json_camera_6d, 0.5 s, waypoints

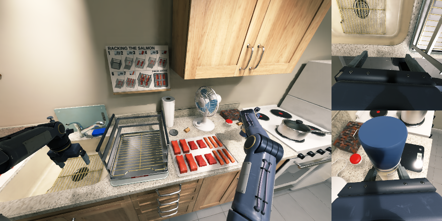R 630 112 837, 58 38 72, 57 44 -69, 53. L -464 271 566, 0 84 54, 99 -8 12, 110. Base. Head -8 32. Camera 888, 0 -85 -53
{"right": {"position": [0.630, 0.112, 0.837], "rotation": [0.580, -0.814, -0.045, 0.569, 0.444, -0.692], "gripper": 0.053}, "left": {"position": [-0.464, 0.271, 0.566], "rotation": [-0.143, -0.532, 0.835, 0.990, -0.080, 0.119], "gripper": 0.110}, "base": [0.000, 0.000, 0.000], "head": [-0.138, 0.560]}

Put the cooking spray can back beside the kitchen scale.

{"right": {"position": [0.631, 0.128, 0.847], "rotation": [0.563, -0.824, -0.058, 0.569, 0.437, -0.696], "gripper": 0.044}, "left": {"position": [-0.462, 0.270, 0.565], "rotation": [-0.142, -0.532, 0.834, 0.990, -0.078, 0.119], "gripper": 0.110}, "base": [0.000, 0.000, 0.000], "head": [-0.139, 0.560]}
